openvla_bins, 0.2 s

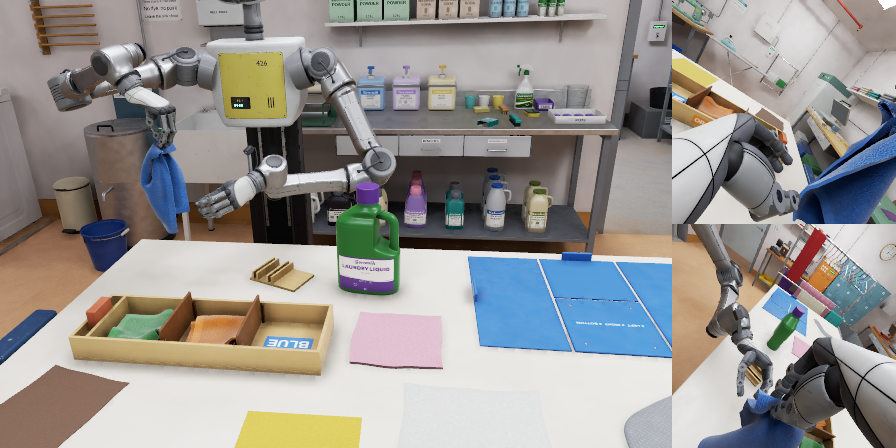R -455 -220 1470, 4 92 40, 96 8 -27, 0, tips 17 39 135, 25 55 135, 7 56 137, -11 52 132. L -369 -58 1533, -94 34 6, -8 -39 92, 32, tips 15 -26 134, 25 -75 135, 7 -74 135, -11 -75 131. Base. Camera 746, -4 -92 -40

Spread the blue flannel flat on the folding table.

128 128 128 128 128 128 0 128 128 128 128 128 128 128 128 128 128 128 128 128 128 128 128 128 128 79 128 128 128 128 128 128 128 128 128 128 128 128 128 128 128
